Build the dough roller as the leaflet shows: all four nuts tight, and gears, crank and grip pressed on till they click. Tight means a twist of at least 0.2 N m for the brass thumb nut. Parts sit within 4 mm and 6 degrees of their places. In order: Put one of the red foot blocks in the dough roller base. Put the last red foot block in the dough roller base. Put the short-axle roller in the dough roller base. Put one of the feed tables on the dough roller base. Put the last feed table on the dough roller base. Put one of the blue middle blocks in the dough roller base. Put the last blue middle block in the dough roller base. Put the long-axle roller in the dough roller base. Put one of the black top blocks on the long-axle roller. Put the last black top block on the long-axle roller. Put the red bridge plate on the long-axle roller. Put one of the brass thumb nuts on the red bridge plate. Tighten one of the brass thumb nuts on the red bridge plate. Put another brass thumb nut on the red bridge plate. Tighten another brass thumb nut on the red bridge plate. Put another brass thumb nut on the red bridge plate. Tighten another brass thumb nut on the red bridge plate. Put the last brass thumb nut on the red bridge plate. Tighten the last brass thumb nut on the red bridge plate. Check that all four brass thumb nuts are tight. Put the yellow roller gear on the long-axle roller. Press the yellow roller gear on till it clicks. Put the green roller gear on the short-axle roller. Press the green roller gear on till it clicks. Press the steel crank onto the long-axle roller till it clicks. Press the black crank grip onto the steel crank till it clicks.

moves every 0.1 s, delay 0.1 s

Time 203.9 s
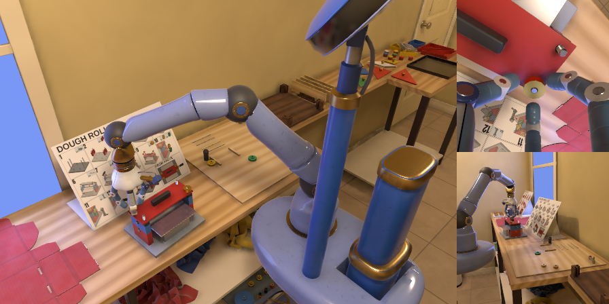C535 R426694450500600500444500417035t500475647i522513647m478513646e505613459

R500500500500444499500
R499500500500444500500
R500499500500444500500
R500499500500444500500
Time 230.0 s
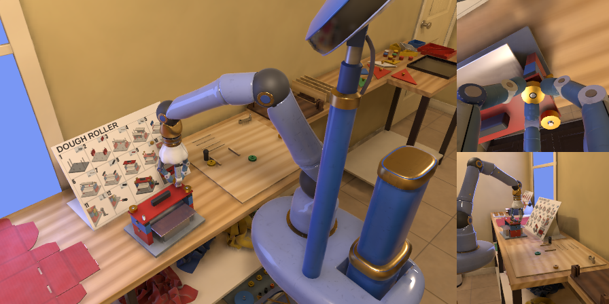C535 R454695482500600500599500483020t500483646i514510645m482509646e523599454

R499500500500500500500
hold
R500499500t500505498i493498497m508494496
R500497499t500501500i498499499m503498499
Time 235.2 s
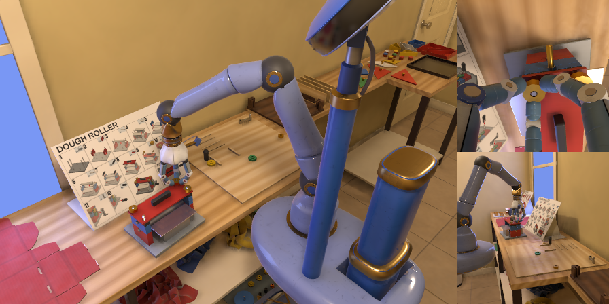C535 R455695482500600500503500400020t500483645i516508646m484510646e529599473

R500499501500557500500i488499495
R500499501500556500500m508492495
R500499501500556500500
R500499501500556501500
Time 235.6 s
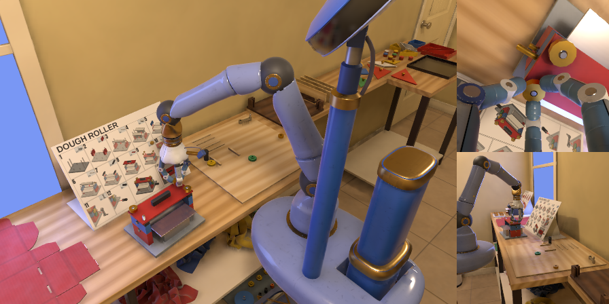C535 R455695482500600500427500431020t500483645i516508646m484510646e528598470

R500499501500556501500
R500499501499556500500e497499490
R499499501499557500500t500505498i488500495
R500499501500557500500
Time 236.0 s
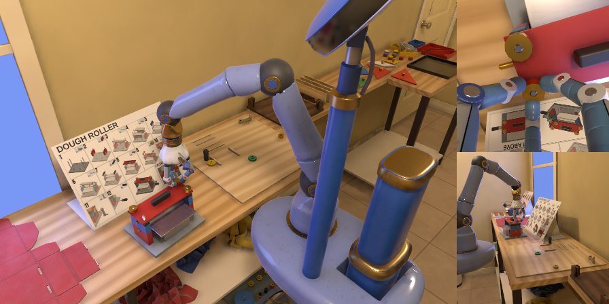C535 R455695481500600500400500507020t500483645i516508646m484509646e527598466

R500499501500557500500
R500500501500556500500
R500500501500556500500
R501499501500556500500
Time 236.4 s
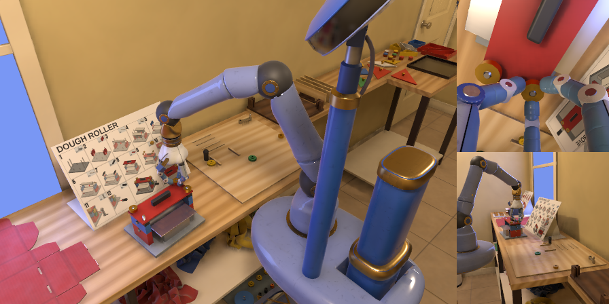C535 R454695481500600500439500579020t500482645i515509645m483508646e526598463

R501499501500556500500
R500500501500556501500
R500499500500556500500
R501499500500556500500i491499497m510495495
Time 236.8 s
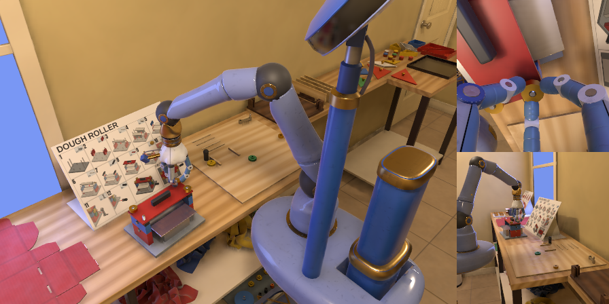C535 R454695481500600500518500598020t500482645i514509645m483508646e525598460

R500500500500557500500
R500499500500556500500
R500499500500556500500
R500500500500554500500
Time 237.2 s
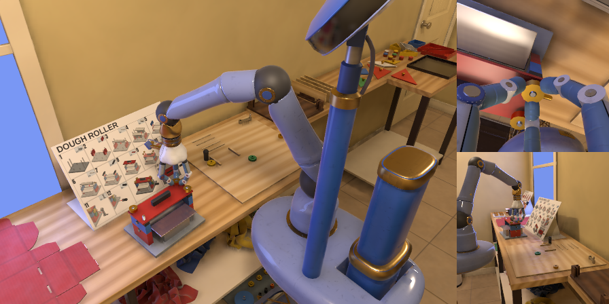C535 R454695481500600500585500552020t500483645i515510646m483509646e524599457

R500500500500546500500i490497496m510493495
R500499500500534500500
R500499500500519500500
hold
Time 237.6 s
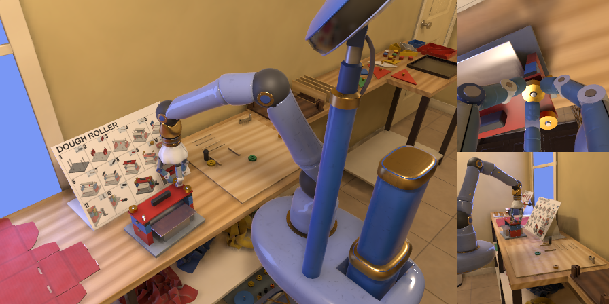C535 R454695482500600500599500488020t500483645i515510646m483509646e523599454

Rt500503499i492498497m509495496
Rt500502499i494499498m508496497
Ri496499498m506497497
R500498499t500501499i498500499m502499499
R500496499500498501500t500499500i500500499m499500500
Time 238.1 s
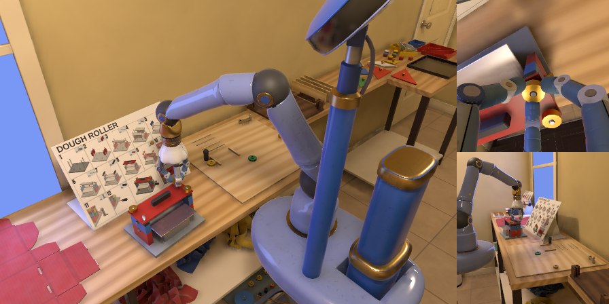C535 R454695482500600500598500482021t500482645i515510646m483509646e523599453

R500496500500487500500t500499500i500501500
R500496500500474500500t500498500i501500500m498501500
R500498500500460500500t500497500i502501500m498501500
R501499500500449500500t500496500i503502500m497502500
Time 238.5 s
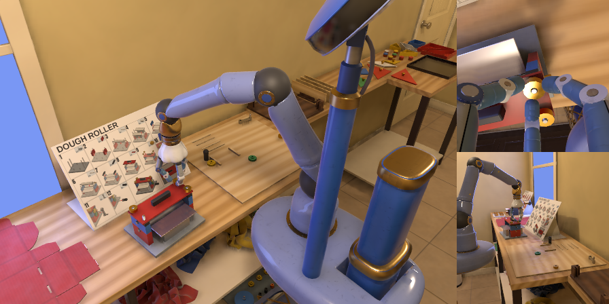C535 R454694481500600500600500509024t500481645i517511646m481510646e524599454

R501500500500445500500t500496500i504502500m497502500
R500500500501445500500t500497501i504502500
R500500500501444500500t500497501
R501500500500443500500m499501500
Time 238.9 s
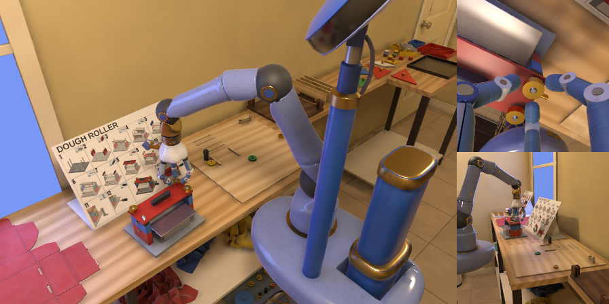C535 R454694481500600501562500579033t500476646i521513646m478512646e525598458

R501500500500444500500
R501499500500444500500
R501499500500444499500
R501500501500443499500e501500504
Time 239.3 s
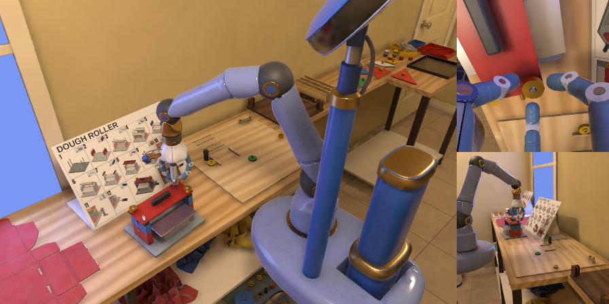C535 R454693481500600500483500599035t500475646i522513646m477513646e527598461

R500500501500443500500
R500500500500443500500
R500500501501444500500
R500500501500444500500
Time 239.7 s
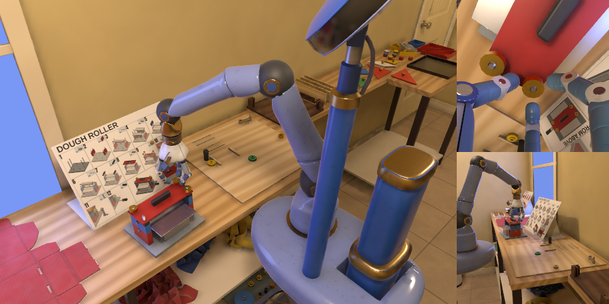C535 R455694481500600500416500554035t500475646i522513646m477513646e527598463

R501499500500443500500
R500500500500444500500
R500500501501443500500
R500500501501444500500
